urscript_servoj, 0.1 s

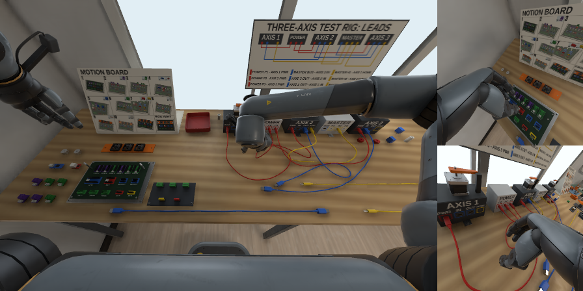R joints 92 60 -95 117 -117 86 -37, 490 -128 85, 15 17 -97, 52 -85 -6, 45, tips 17 16 124, 26 78 125, 6 76 125, -13 40 67. L joints 117 121 -101 117 -95 94 -98, 422 401 283, -2 -25 -97, -41 -88 24, 20, tips 16 -28 124, 25 -65 124, 6 -65 124, -13 -41 66. Torso joints 646. Base. Camera 126 1 555, 62 0 -78, 1 -100 0
servoj([1.6031, 1.0421, -1.6615, 2.0370, -2.0503, 1.5051, -0.6409]) # right
rq_move(136) # right
set_thumb([0.017, 0.016, 0.124]) # right
set_index([0.026, 0.078, 0.125]) # right
set_middle([0.006, 0.076, 0.125]) # right
set_ring([-0.013, 0.040, 0.067]) # right
servoj([2.0458, 2.1118, -1.7692, 2.0427, -1.6495, 1.6345, -1.7049]) # left
rq_move(203) # left
set_thumb([0.016, -0.028, 0.124]) # left
set_index([0.025, -0.065, 0.124]) # left
set_middle([0.006, -0.065, 0.124]) # left
set_ring([-0.013, -0.041, 0.066]) # left
set_torso([0.646])
set_base([0.000, 0.000, 0.0000])

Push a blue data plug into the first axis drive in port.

servoj([1.6222, 1.2237, -1.7225, 2.2204, -2.1705, 1.3888, -0.8349]) # right
rq_move(178) # right
set_thumb([0.017, 0.025, 0.124]) # right
set_index([0.026, 0.070, 0.125]) # right
set_middle([0.006, 0.069, 0.125]) # right
set_ring([-0.013, 0.040, 0.066]) # right
servoj([2.0459, 2.1120, -1.7688, 2.0436, -1.6506, 1.6349, -1.7041]) # left
